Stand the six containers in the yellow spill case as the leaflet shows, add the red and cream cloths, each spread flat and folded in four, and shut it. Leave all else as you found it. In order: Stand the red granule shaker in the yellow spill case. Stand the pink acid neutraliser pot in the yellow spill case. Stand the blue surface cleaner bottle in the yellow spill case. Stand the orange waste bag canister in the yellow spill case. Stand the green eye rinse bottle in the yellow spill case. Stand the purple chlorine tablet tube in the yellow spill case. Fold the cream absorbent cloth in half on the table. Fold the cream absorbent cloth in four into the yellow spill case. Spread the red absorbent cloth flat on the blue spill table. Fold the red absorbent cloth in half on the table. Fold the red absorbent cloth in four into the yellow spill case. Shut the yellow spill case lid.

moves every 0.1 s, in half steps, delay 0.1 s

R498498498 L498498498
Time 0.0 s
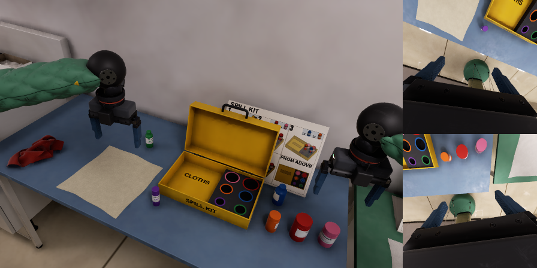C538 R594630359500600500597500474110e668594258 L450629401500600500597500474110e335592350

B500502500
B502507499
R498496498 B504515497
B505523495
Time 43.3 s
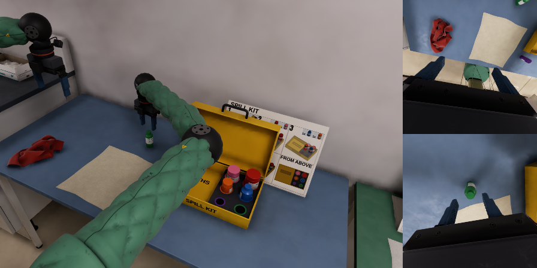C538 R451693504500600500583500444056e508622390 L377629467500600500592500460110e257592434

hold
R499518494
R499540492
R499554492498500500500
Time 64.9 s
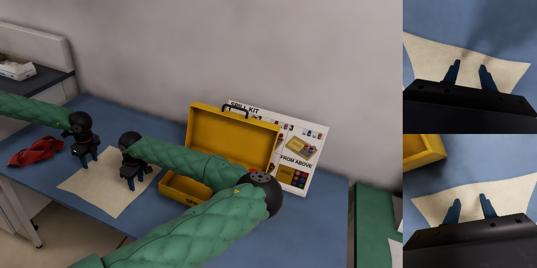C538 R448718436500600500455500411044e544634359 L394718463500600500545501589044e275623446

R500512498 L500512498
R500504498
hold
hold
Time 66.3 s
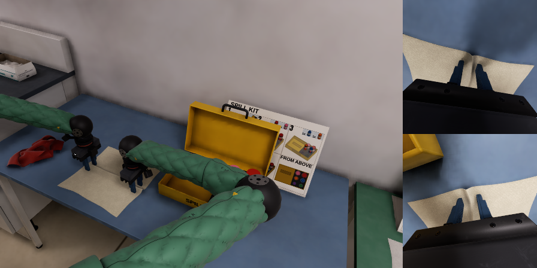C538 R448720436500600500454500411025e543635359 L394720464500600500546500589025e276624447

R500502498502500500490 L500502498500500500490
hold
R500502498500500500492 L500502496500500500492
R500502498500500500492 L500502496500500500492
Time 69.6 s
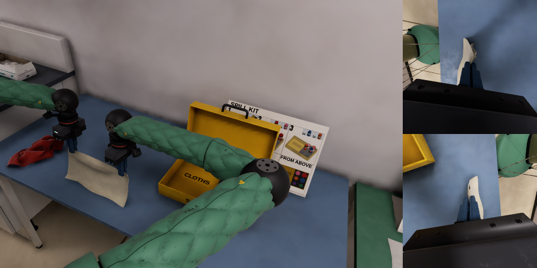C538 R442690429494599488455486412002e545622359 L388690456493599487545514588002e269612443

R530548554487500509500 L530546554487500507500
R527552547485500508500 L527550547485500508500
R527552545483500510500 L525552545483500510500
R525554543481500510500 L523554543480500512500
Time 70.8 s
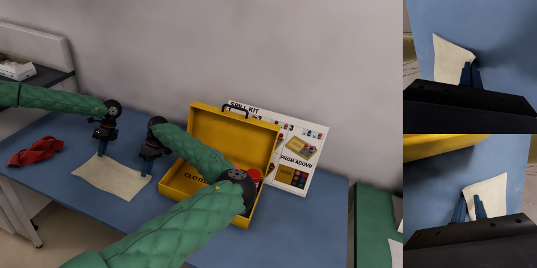C538 R454717452477587456461450423020e531642370 L400717480477586455539550577020e303627455

hold
hold
hold
hold
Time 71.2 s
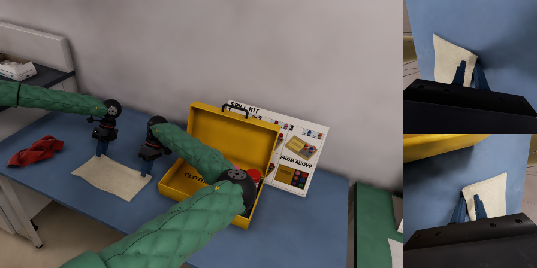C538 R454717452477587456461450423020e531642370 L400717479477587456539550577020e303627455

hold
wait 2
R503480506513496493524 L505480507513502493524
R507466511526490487500 L510464515524506487500
R497460492526472485500 L509460513524526485500
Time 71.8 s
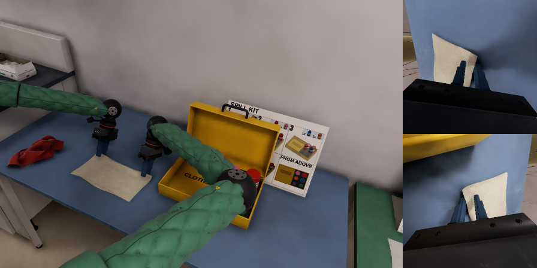C538 R454715453481590461461456419024e533639370 L400715481479590461541545579035e300624454

R488472466520454486500e497466510 L504472504518546486500
R481478456515442490500e492468513 L502480498514556487500
R479482453515440492500 L502480498510558487500
R475482455515442492500 L503480494508558485500e498492500
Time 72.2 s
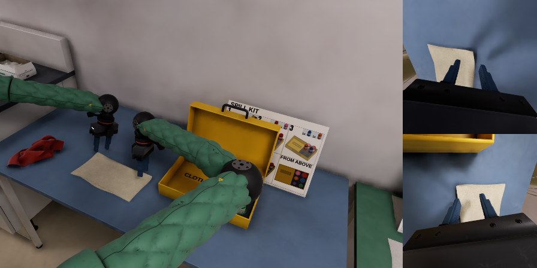C538 R452710448498595470483470406044e534632370 L401710482479595477566531569044e298621454

R475482455517442494500 L503480492508558485500e491492495
R473478455519442496500 L505480493506558483500e488496499
R473480453518442498500 L507480491504558482500e484500496
R471480456518442500500 L507480491502558482500
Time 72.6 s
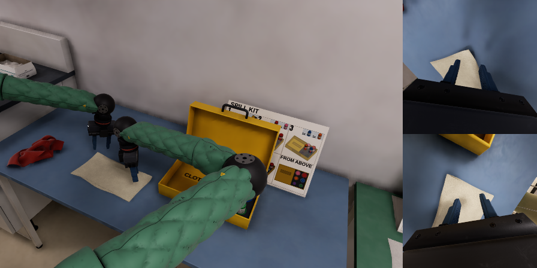C538 R447707439513598485523483404044e536626368 L402707481484598490591519536044e293618453

R468482462516442502500 L509484489500558484500
R465484470516442502500 L509486489498558484500
R456484477516442504500 L516486486496556483500
R435482484511450505500 L539482472497548488500
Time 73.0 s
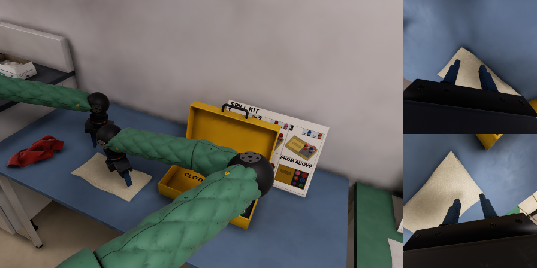C538 R439703431514599506566495425044e538622366 L404704479495600496599505489044e287618451

R416482492505460505500 L565480457499538494500e552500516
R406488509502468502500 L584482449500530498500e580496521
R403490521502472500500 L589488448500526500500e588502522
R421494523500478500500 L573494458500520500500e579508515
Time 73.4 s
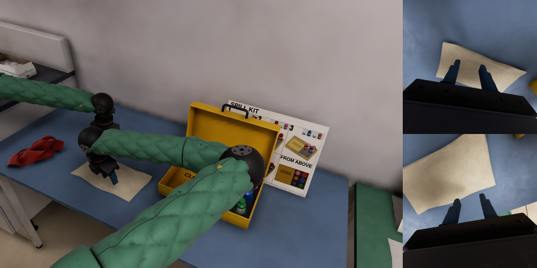C538 R421701431509599513584500446044e527621376 L418701471498600496593500463044e299617454

R444494518500486500500 L550494470500514500500
R469496506500492500500 L526494481500508500500
hold
L502498496
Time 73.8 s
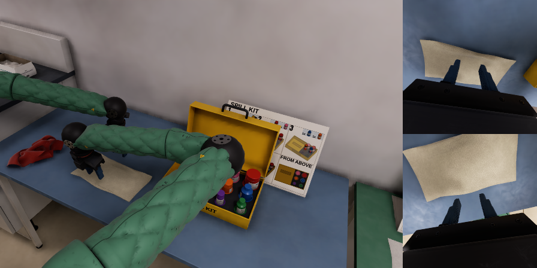C538 R411700435508599514589499455044e521621381 L427700466497600496589501454044e305617455

hold
hold
hold
hold
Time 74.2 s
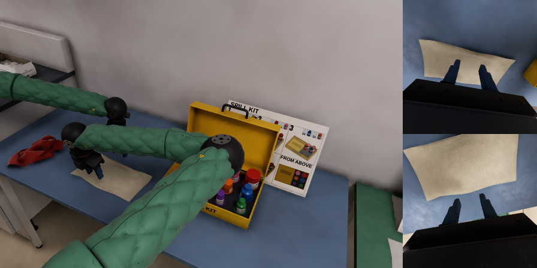C538 R411700434508599514589499455044e521622381 L427700466497600495589500454044e306617455

hold
hold
R504520504500502502500 L498520498
R503544510 L496544496500502500500
R503556512500502502500 L496558496
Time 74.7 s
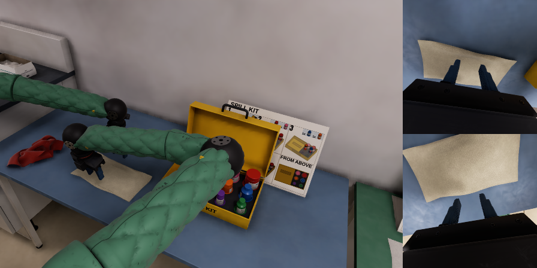C538 R411705436507599514589500454044e521625381 L426705466497600495589500454044e306620456

R501554508502502500500e489536505 L498556498500502500500
R502550502502502500500e492532503 L500552498
R500544498e492530503 L500544496
R500534498 L500536496
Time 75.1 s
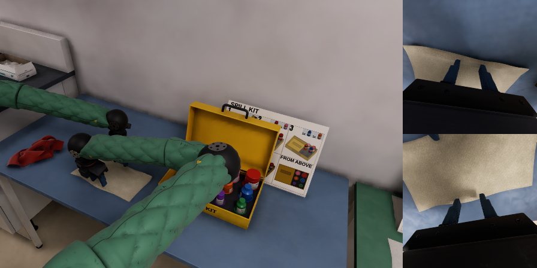C538 R411716437507599514588500453044e520630382 L426717466497600495588500453044e307626456

R500522498 L500522498
R500510498 L500508498
hold
hold
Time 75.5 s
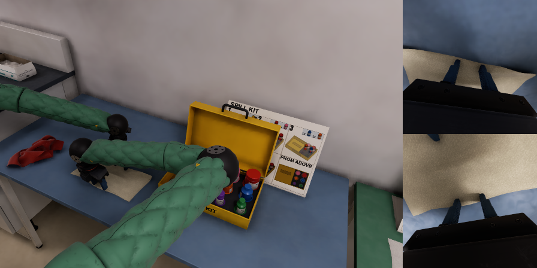C538 R411719437507599514588500453044e519632382 L426719466497600495588500453044e307627456

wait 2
L500502496
R500502498500500500490 L500502496500500500490
R500502498500500500490 L500502498500500500490
L500502498500500500490
L500502496500500500490
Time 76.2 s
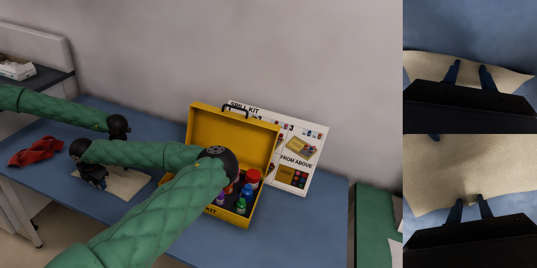C538 R411719437507599514588500453035e519632382 L426719466498600496588500453035e307627455

R500502496500500500493 L500502496500500500493
hold
R500502498500502502493 L500502498500502500492
R500502498500500502500
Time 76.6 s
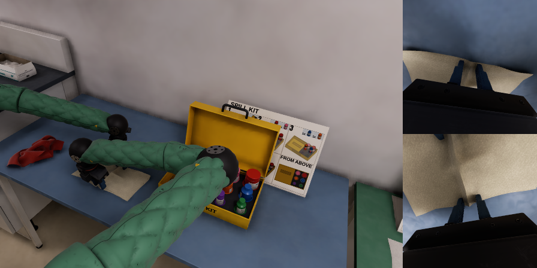C538 R411719437507599514588500453022e519632382 L426719466498600496588500453022e307627455

R500502496500498500492 L500502496500500502492
R500500496500500500500
R500500498500502500493 L500502496500500500493
R500500498500500500493 L500500498500500500493
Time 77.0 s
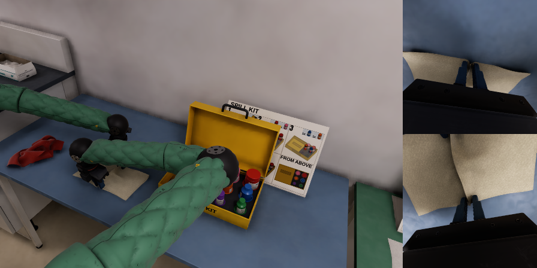C538 R411719437507599514588501453007e519632382 L426719466497600496588500453006e307627456

hold
R500498496
hold
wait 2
L500500496500498500500
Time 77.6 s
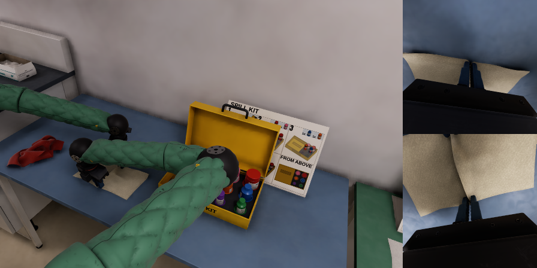C538 R411719437507599514588500453006e519632382 L426719466497600495588500453005e307627456

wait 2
L500496498
hold
L500498498500500500495
hold
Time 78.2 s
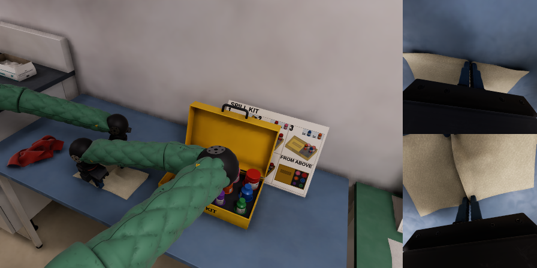C538 R411719437507599514588500453006e519632382 L426719466497600495588500453002e307627455

R500498498500500500511 L500498496500500500515
hold
L500498498
hold
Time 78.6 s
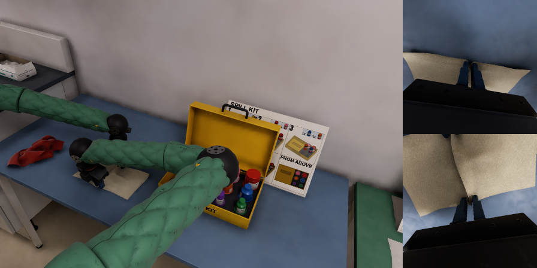C538 R411719437507599514588500453017e519632382 L426719466498600495588500453017e307627455

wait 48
R500498498500500500491 L500498498502500500491
R500498498500500500491 L500498498502500500491
R500498498500500500491 L500498498500500500491
L500498498500500500494
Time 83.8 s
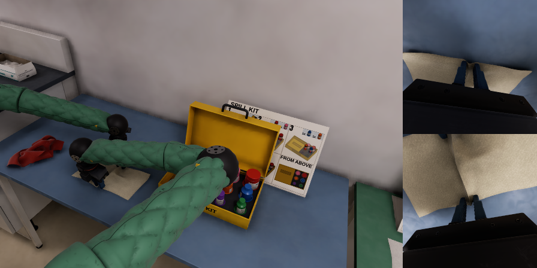C538 R411719437507599514588500453008e519632382 L426719466498600496588500453007e307627455

hold
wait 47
R500496498500500500509
hold
hold
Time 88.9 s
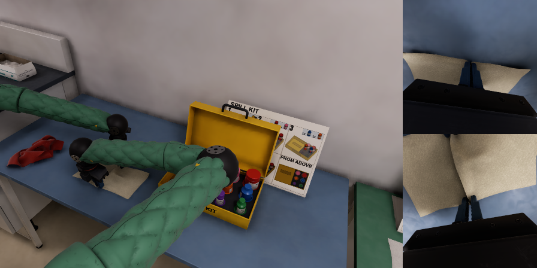C538 R411719437507599514588500453008e519632382 L426719466498600495588500453003e307627455

hold
R500496496
hold
R500496498502500500492
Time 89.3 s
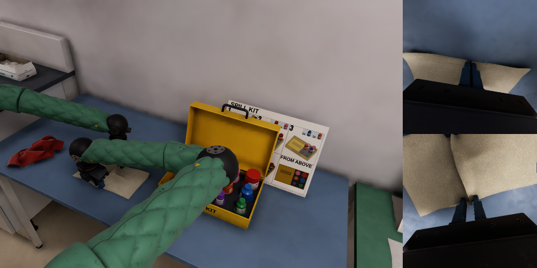C538 R411719437507599514588500453017e519632382 L426719466498600495588500453003e307627455

R500498498502500500492
R500498498500500500492
hold
hold
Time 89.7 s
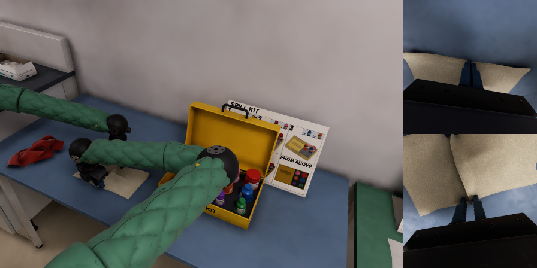C538 R411719437507599514588500453017e519632382 L426719466498600495588500453003e307627455

hold
R500496498500500500493
hold
hold
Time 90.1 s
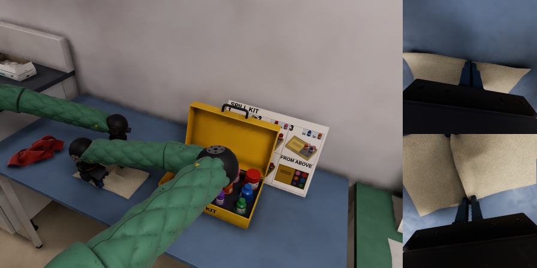C538 R411719437507599514588500453006e519632382 L426719466498600495588500453003e307627455

hold
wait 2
R500498496500500500490
hold
hold
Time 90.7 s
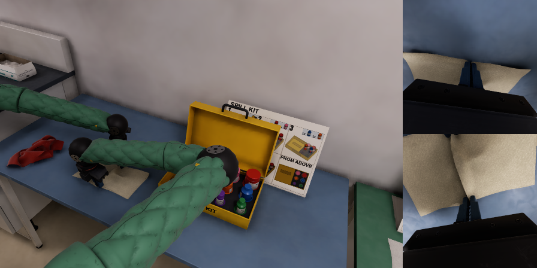C538 R411719437507599514588500453004e519632382 L426719466498600495588500453003e307627455

hold
R500472498 L500472498
R502444498 L500446498
R502426498 L502426498
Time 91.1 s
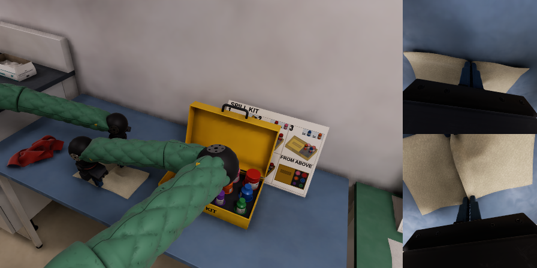C538 R411714437507599514588500453004e520629382 L426715466498600495588500453002e306625455

R504422496 L504422498
R512420499 L510420499
R520418500e509482493 L518420500e522466505
R532418504e524460481 L530420501e520480504
